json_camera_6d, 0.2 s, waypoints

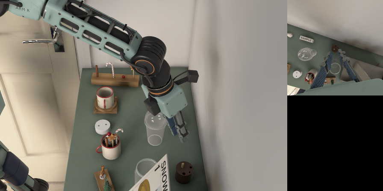R 96 98 1012, 30 66 69, 56 47 -69, 26. Camera 1842, 1 -72 -69
{"arm": {"position": [0.096, 0.098, 1.012], "rotation": [0.775, -0.592, 0.222, 0.555, 0.469, -0.687], "gripper": 0.026}}

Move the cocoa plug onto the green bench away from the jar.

{"arm": {"position": [0.099, 0.117, 1.033], "rotation": [0.805, -0.589, 0.068, 0.446, 0.526, -0.724], "gripper": 0.026}}
